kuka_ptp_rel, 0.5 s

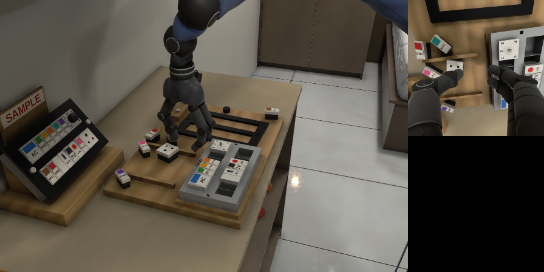R joints 124 16 -120 92 -70 33 4, 807 -22 105, -2 0 -100, -94 35 2, 53, tips 0 -39 177, 15 36 178, -15 37 178. Torso joints 465. Base. Camera 587 876 697, 16 -83 -54, -98 -18 -1

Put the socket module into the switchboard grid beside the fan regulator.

PTP_REL {A1 -1.94, A2 -1.77, A3 -2.28, A4 -8.09, A5 -0.36, A6 1.54, A7 -3.14}
GRIP(53.3)
